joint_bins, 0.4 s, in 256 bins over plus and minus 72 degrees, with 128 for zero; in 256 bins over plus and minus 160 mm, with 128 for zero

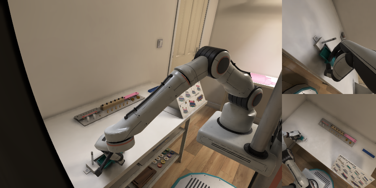R joints -70 53 74 -68 82 59, 412 527 819, -4 -43 -90, 100 0 -5, 2, tips 24 48 155, 26 78 157, 9 63 90, -14 59 80, -31 59 73. Torso joints 518. Base. Camera -16 913 1406, 57 -71 -41, -76 -64 7

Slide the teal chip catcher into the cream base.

131 129 123 134 128 121 0 128 128 128 128 128 128 128 128 129 128 128 128 127 128 129 128 128 128 128
